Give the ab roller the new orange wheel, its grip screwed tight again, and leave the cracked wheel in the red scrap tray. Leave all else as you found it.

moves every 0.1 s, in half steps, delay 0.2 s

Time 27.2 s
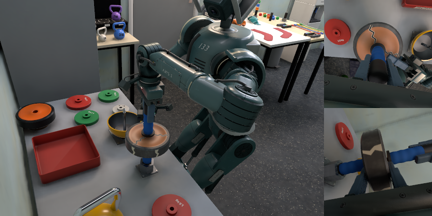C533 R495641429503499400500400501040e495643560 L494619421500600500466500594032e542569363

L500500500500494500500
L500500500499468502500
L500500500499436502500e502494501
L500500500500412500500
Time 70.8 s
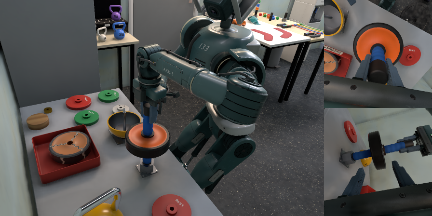C533 R499641457490499400500400501062e515647586 L494620421501600500556500417032e543564364

L499500502502608501500
L499502502500608503500
L499502502502608501500
L497502500502608501500e503504497
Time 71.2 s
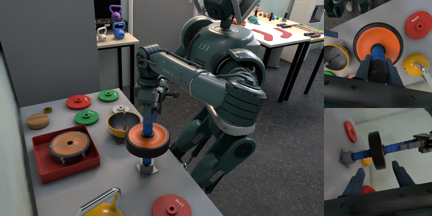C533 R499641457490499400500400501062e515647586 L494620421501600500479500402032e543566364

L499502502502608501500
L499502502502608501500
L499502502502608501500
L499502502503608500500e501510496
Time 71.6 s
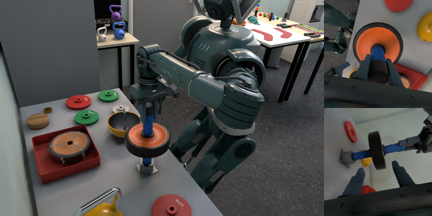C533 R499641457490499400500400501062e515647586 L494620421501600499414500448032e542567364

L499502502503610500500
L500502500503608500500e503508497
L500502500503608500500
L502502501503608500500
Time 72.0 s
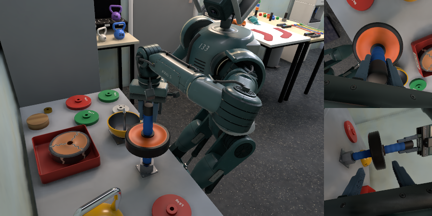C533 R499641457490499400500400501062e515647586 L494620421501600499404501527032e541569364

L500500503503608500500e501504498
L500500503503606500500
L500500503501598498500
L500500500501588498500
